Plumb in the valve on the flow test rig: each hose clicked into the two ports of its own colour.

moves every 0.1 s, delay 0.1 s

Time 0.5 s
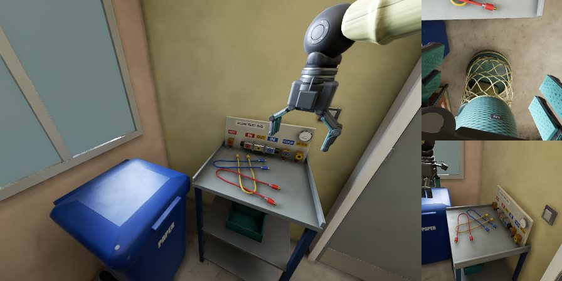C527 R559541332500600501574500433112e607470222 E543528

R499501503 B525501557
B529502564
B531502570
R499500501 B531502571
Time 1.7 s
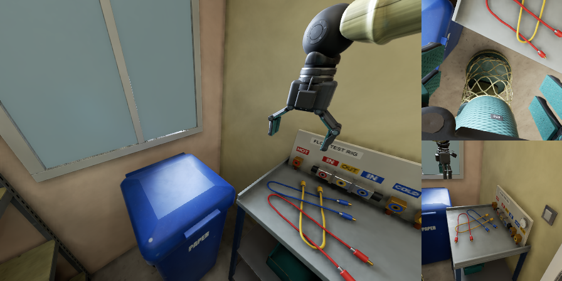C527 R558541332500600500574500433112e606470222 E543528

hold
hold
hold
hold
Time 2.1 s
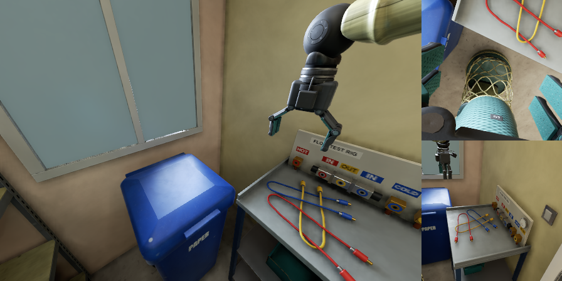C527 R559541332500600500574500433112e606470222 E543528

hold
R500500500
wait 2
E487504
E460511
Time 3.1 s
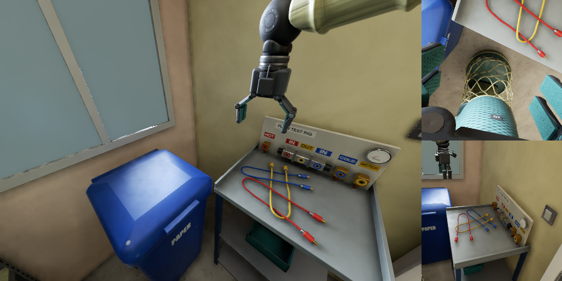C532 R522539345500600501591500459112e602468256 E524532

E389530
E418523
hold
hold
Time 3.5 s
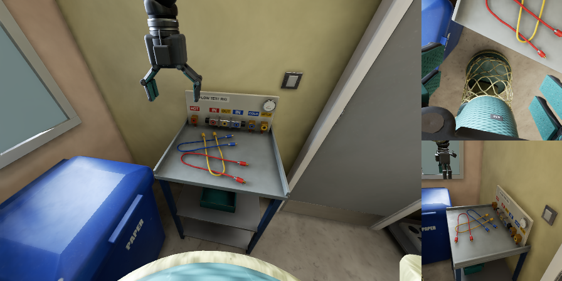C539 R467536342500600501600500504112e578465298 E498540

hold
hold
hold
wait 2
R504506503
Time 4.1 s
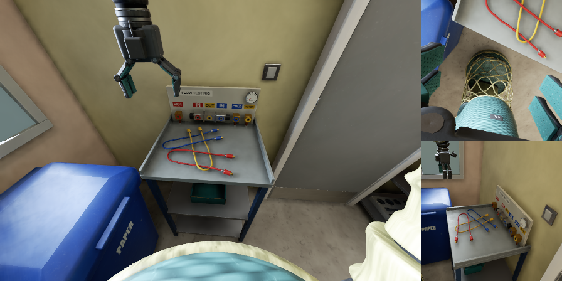C540 R462535341500600501600500508112e574464301 E496540

R511513506500500500460
R520522511500501500460
R528531515500504500460e520509508
R533537519500512500460e521508505
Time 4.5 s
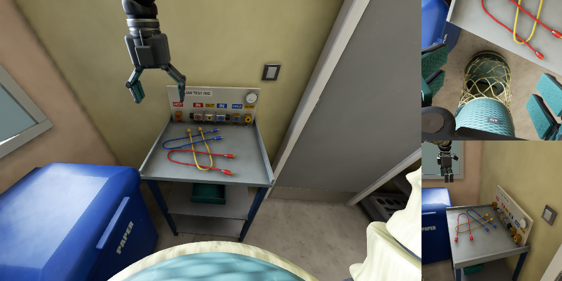C540 R468542345500600501600500507084e580467303 E496540

R536541521500521500467e517504499
R537541521501530499500e511499493
R537542521502536499500e505495490
R537542521502539499500e499494490
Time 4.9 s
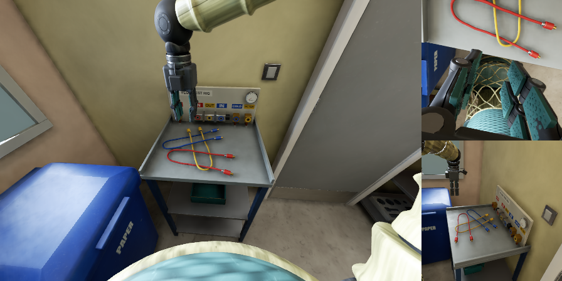C540 R481558353500600501598500478038e585468302 E496540

R537542521501540499500e494493492
R536542521501540499500e489494495
R535544520501540498500e484495498
R532546519501540498500e477496502
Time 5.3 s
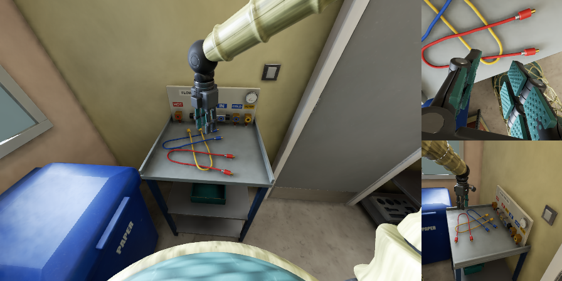C540 R497577363501600501568500427038e584466300 E496540

R528546516501540498500e471497506
R521544512501538498500e467499508
R515539509501535498500e465501509
R509528506501527498500e471501507
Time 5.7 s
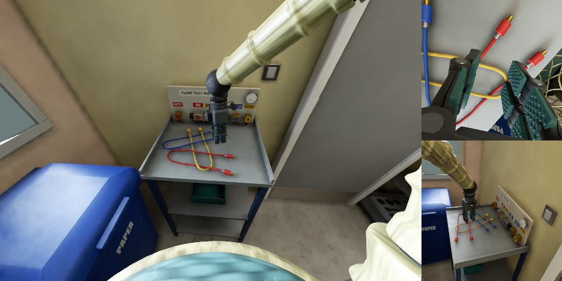C540 R510599370504600500509499400038e569465304 E496540

R505517503501518499500e480500504
R502508500
R501502500500502500500
R500500500
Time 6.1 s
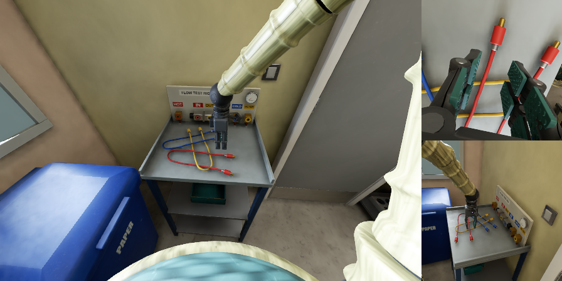C540 R513606372505600499486500401038e564466305 E496540

hold
hold
hold
R500508499500500501500
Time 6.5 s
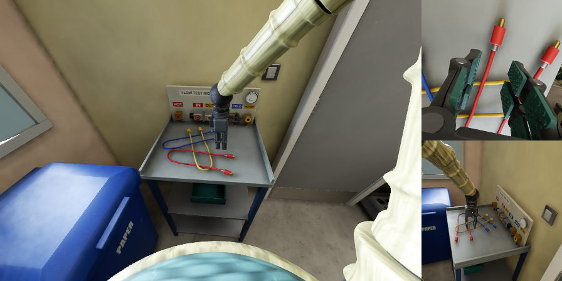C540 R513606372505600499486500401038e564466305 E496540

R500519499501499503500
R500529500501499504500
R501534500500499503500e500514520
R500532499e497514520
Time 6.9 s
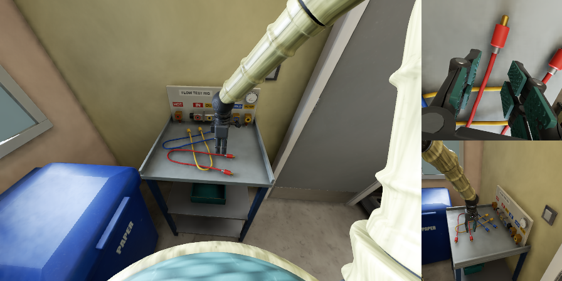C540 R513615372501600500487500401038e564468309 E496540

R500525499500500501500
R500515499
R500506500501500500462
R500502500
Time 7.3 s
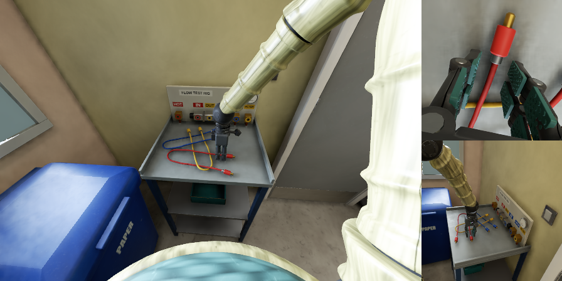C540 R513624372500600500488500401033e562473316 E496540

hold
hold
R499498500
R498493500
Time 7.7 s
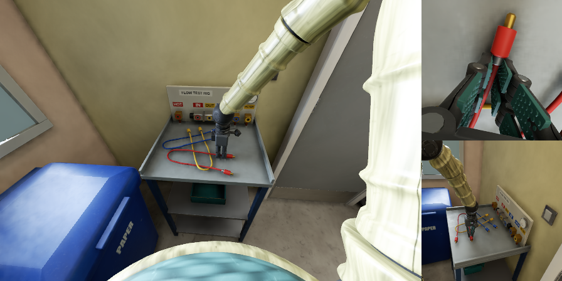C540 R513624372500600500488500401011e562473315 E496540

R495485502
R488475506500496500500
R480469511500491500500e508497495
R468473518500483499500e503505507
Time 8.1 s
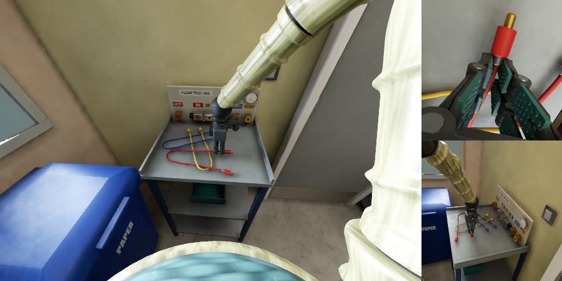C540 R508615374500600500494500400011e564471313 E496540

R459483524500475499500
R453493527500470499500
R451500527500468499500e485526530
R450502526500467500500e485529532
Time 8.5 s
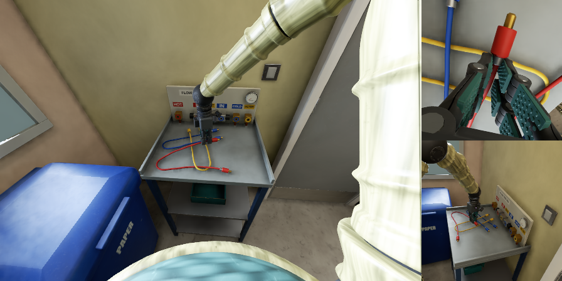C540 R488610385503600501536499407011e559479323 E496540

R451502527501467500500e483529530
R451501527501467500500e481529528
R450501526501467500500e479531526
R451502527502467500500e477532524
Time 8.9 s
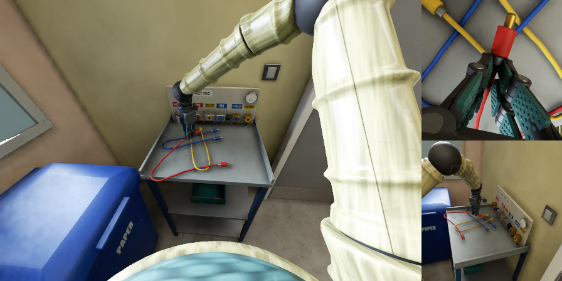C540 R467611396503600502576499435010e550492335 E496540

R452503528502467500500e476533523
R457502533502468501500
R464503538502470501500
R478504539502476501500
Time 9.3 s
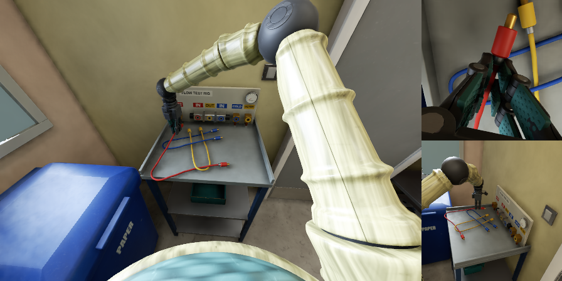C540 R450611408502600505596500472010e542504343 E496540

R489504537501483500500e491530515
R497503528501491500500
R500502518
R501500508
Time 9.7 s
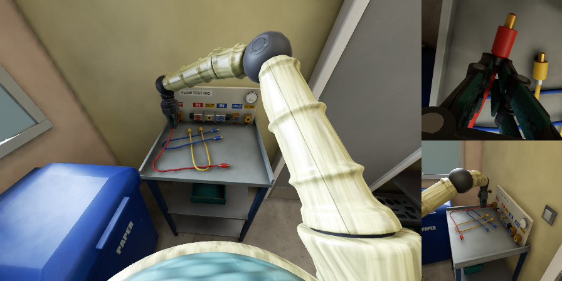C540 R445613422501600506600500494010e536517350 E496540

hold
hold
R498499504
R496497507
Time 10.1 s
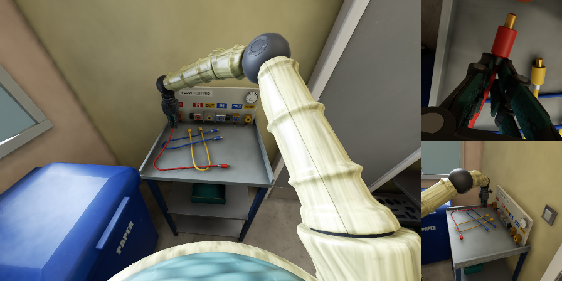C540 R445613423501600506600500494010e535518350 E496540

R497498508499500500500
R499500508
R501501508
R501501508
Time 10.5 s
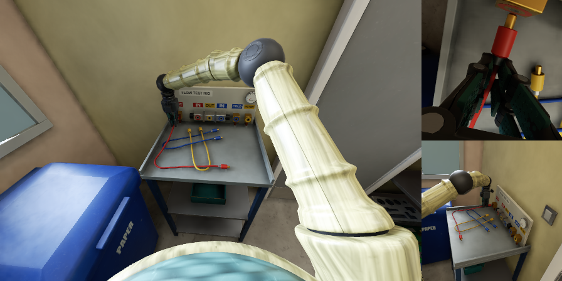C540 R444612427501600505600500494010e533521351 E496540

R501501508
R501500511
R502500518
R502501523e497515505
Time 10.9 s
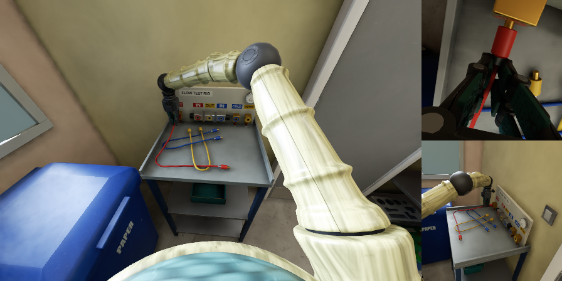C540 R445612430501600504600500493010e532522352 E496540

R502500525
R503501526
hold
R499503503500500500500
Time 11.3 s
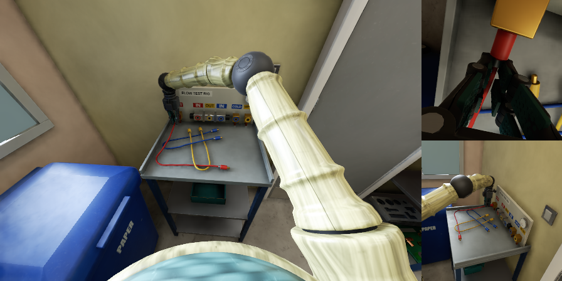C540 R444612433501600501600499493011e530527355 E496540

hold
hold
hold
R499502504
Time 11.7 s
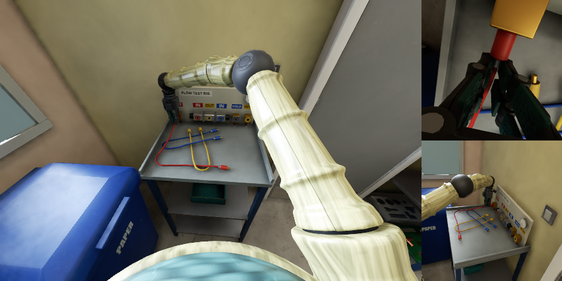C540 R444613431501600501600499493011e530526353 E496540

R499502503
R499502502
R500502501
R500501500
hold
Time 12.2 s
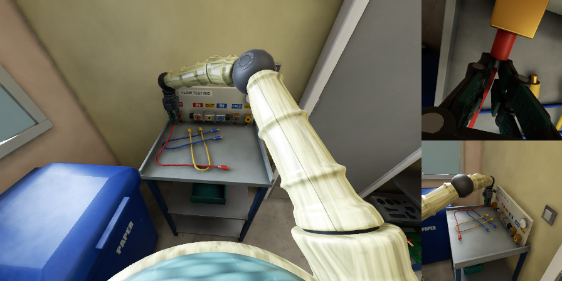C540 R444612431501600501600499493011e531526353 E496540

R502501499502499500500
R502501499504499501500
R502501499504499501500
hold
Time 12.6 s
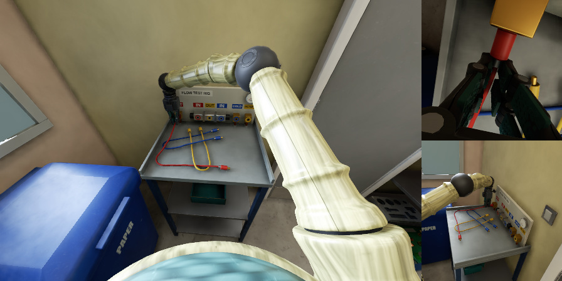C540 R445613431500600505600500494011e532524352 E496540

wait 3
R501500499
hold
hold
R501500499500501499527
hold
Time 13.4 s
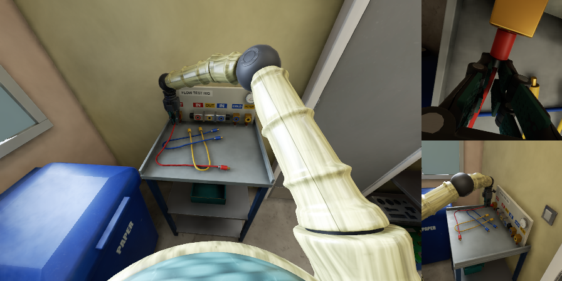C540 R445613431500600505600500495011e533523352 E496540

R500499499501500500500
R500499499
R500496498500500500500
R500490496
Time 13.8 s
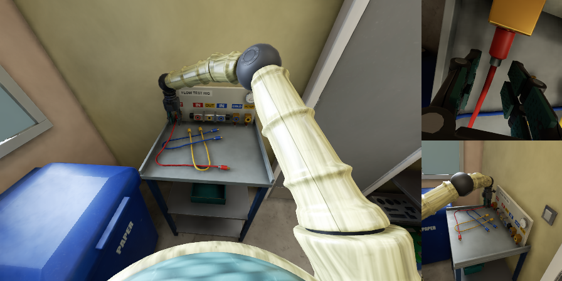C540 R445613431500600506600500494038e533522352 E496540

R503481491e507487496
R509472484500501500500e517478492
R521472480500506500500
R536481477500513500500
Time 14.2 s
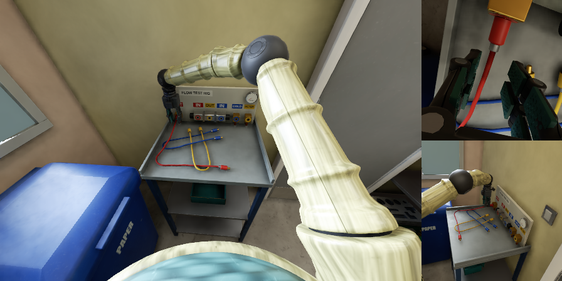C540 R447605427500600506600500494038e537517350 E496540

R546492477500521500500
R550499478499528500500e536470484
R550503479499532500500e532474483
R551505479499534500500e528474481
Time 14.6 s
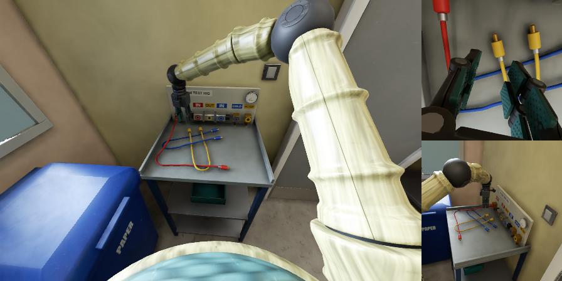C540 R468601416502600506591501460038e555499341 E496540

R550506479499535499500e524474480
R549507480499535499500e520476480
R544512482499534499500e514481482
R536516485499532499500e507486486
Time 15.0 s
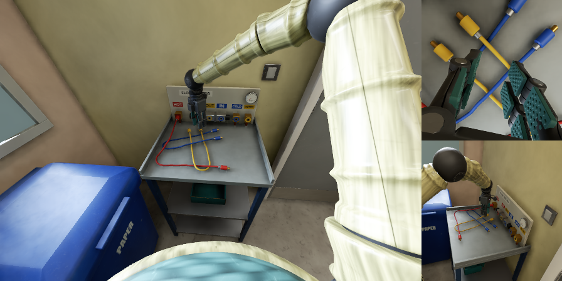C540 R489604408504600504559501419038e564489332 E496540

R526515489500527499500
R516512493500519499500
R508508496499511500500
hold
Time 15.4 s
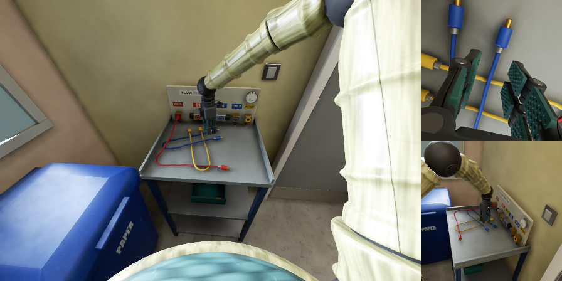C540 R499610404505600502529500404038e563486330 E496540

R501501500500501500500
hold
hold
hold
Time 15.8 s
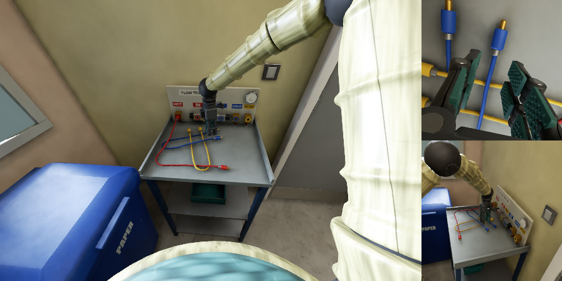C540 R500611404505600501525500403038e563486329 E496540

hold
hold
R499500499
hold
hold
